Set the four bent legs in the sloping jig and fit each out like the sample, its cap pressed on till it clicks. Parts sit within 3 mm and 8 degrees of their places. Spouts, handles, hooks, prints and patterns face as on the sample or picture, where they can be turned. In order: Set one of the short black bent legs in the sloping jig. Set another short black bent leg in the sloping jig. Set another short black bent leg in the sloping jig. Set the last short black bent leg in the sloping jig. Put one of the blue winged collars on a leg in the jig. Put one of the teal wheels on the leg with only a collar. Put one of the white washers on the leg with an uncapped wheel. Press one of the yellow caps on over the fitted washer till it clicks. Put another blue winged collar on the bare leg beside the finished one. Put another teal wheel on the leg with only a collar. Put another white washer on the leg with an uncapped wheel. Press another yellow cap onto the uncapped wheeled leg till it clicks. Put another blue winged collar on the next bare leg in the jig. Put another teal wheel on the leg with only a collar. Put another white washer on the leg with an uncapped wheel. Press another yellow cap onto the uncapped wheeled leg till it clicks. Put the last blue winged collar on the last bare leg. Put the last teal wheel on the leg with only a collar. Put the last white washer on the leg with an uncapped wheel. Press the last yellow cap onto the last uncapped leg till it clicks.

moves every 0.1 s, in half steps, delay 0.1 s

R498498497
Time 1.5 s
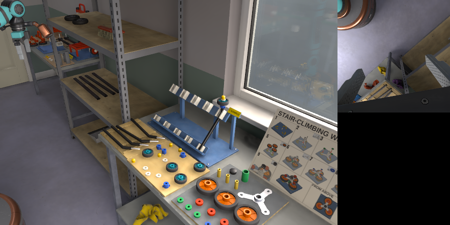C529 R308624630500600500488500599110

B502501497
B508504491
B516509481
B524514472
B532518462
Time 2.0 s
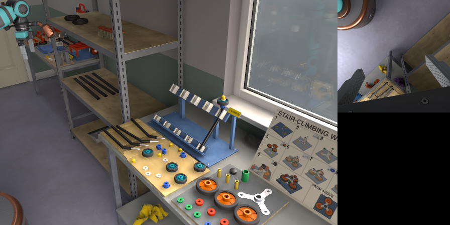C529 R319624630500600500493500600110

B540521454
B547524445
B553526439
B557529433
B561530429
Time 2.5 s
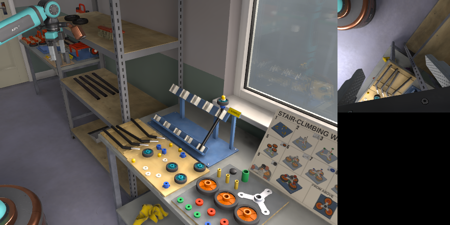C529 R364624623500600500512500599110

B564532425
B567532423
B567533422
B567533423
B565532424
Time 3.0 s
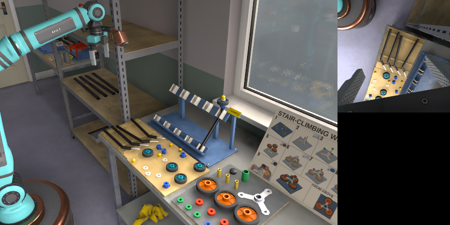C529 R422624599500600500539500592110

B563531427
B558529432
B554527438
B548524444
B541521451
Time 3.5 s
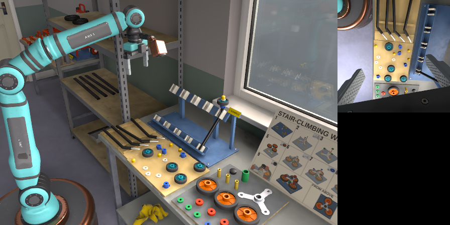C529 R466624566500600500559500581110

B534518459
R496496501 B526514468
B518510478
B510506488
hold
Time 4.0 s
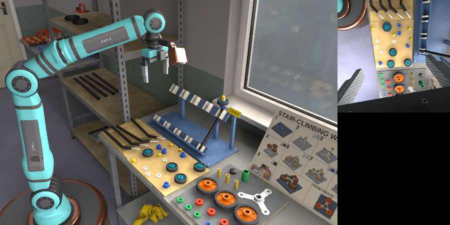C529 R482624549500600500567500574110

hold
hold
hold
hold
R491518512497502502460
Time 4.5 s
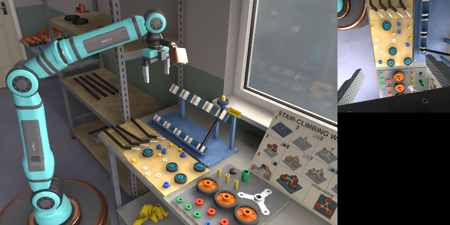C529 R482624549500600500567500574110

R487542525495504504460
R480576546491506507460
R476600560489508511460
R470616569486508514460
R468622573486510514474
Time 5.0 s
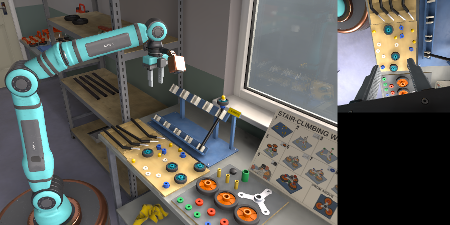C529 R479639558494600494570509571028

R468624573486510514500
R468624573486510514500
R468626573486510514500
R468624573486508514500
R468624573486508514500
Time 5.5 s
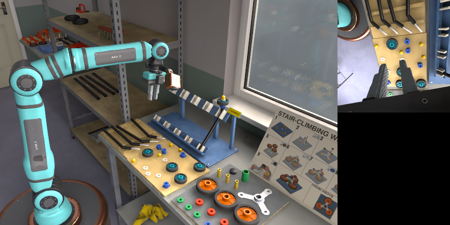C529 R473665572483597484573523564022

R468624573486510514500
R468624576486510514500
R468624576486510514500
R470622575487510513500
R470624575487510513500
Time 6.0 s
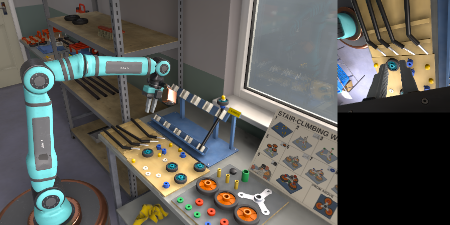C529 R468690587473593475574537556022

R468624573486510514500
R470620572486510514500
R474604564489508511500
R478582550491506507500
R485550530494504505500
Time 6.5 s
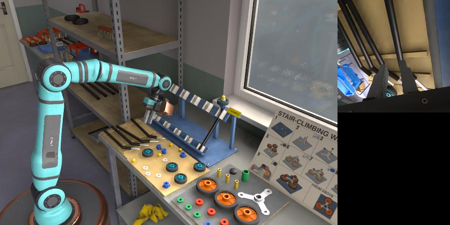C529 R462713601463588469574548548022

hold
hold
R498498501
hold
R498498501
hold
hold
R496496501
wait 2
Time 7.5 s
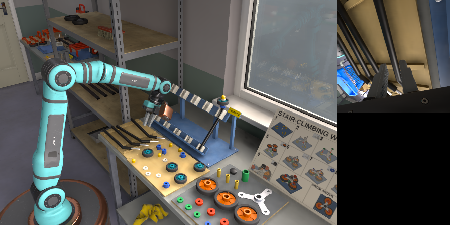C529 R461716603462587468574549546022

R491510492
R486526486
R480538480
R478542482
R482532486
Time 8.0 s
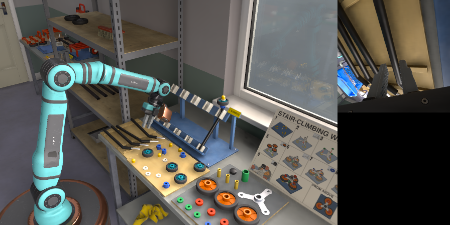C529 R460721601462587468574550546022

R487522490
hold
hold
hold
R497498500500500500478
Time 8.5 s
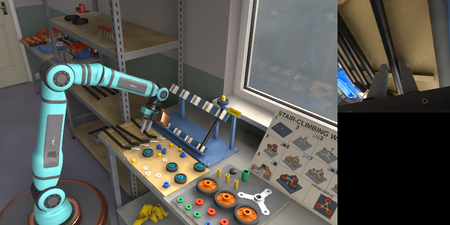C529 R458725599462587468574549546022

hold
hold
hold
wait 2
R498472501
R501450504502498499500
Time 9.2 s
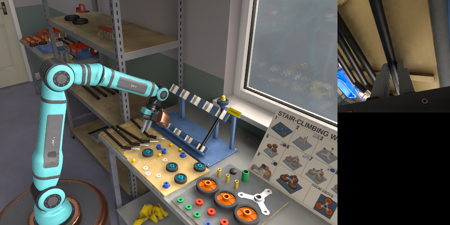C529 R458724599462587468573550546014

R506436508508490494500
R511438511517480489500
R517452515523472484500
R518462516528468481500
R519468521531466478500
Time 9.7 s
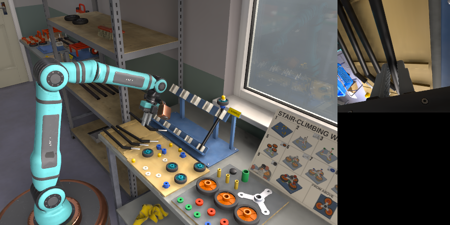C529 R460714602472592473569539561014

R520470522531464478500
R520470522533464477500
R521472524531464478500
R521472524531464478500
R523472526531464478500
